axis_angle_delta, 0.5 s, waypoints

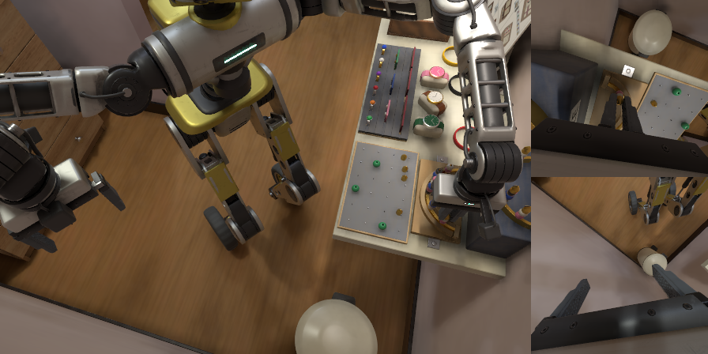R 252 -392 272, 0 0 -100, 0 100 0, 110. L 556 183 69, 0 0 -100, -72 -70 0, 11. Base. Camera 627 -238 812, -43 20 -88, 56 82 -9

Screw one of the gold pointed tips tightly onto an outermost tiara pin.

left position: 0.1 0.0 0.0; rotation: 0.00 -0.01 -1.00 64.3; gripper: 0.0
base: 0.0 0.0 0.0
